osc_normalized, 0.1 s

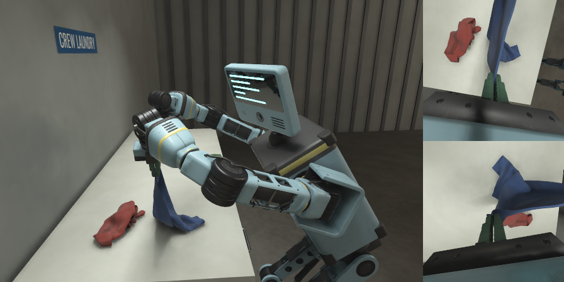R 586 -127 1108, 1 0 -100, 3 100 0, 5. L 587 89 1099, 0 -34 -94, -100 0 0, 4. Base. Camera 433 1007 1489, -4 -95 -29, -100 5 -2

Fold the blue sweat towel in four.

[0.000, 0.000, 0.000, 0.000, 0.000, 0.000, 0.92, 0.000, 0.000, 0.000, 0.000, 0.000, 0.000, 0.90, 0.000, 0.000, 0.000]
